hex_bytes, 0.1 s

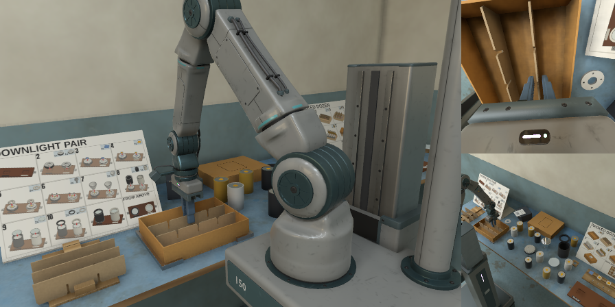R -133 425 845, 0 100 -1, -54 1 84, 16. Base. Camera 469, -1 27 96, 100 3 0

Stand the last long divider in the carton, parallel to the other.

800800800800800800C31800800800
